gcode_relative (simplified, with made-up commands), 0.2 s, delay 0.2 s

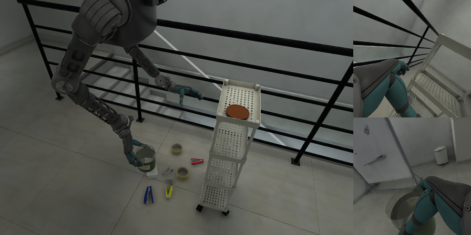R 151 -246 589, 83 10 -55, 12 -99 0, 93, tips 15 -10 124, 21 98 125, 4 98 125, -13 95 122. L 274 146 692, 70 -51 -50, -59 -81 0, 96, tips 15 24 116, 21 -118 117, 4 -119 117, -13 -120 114. Base. Camera 530 -891 1491, -24 72 -66, 94 34 3

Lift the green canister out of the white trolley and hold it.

T1 G91 G1 X20.2 Y28.5 Z21.4 A0.3 B-0.2 C8.8 S78.1
T2 G91 G1 X1.7 Y-9.3 Z2.9 A-0.6 B-1.2 C-4.6 S96.0
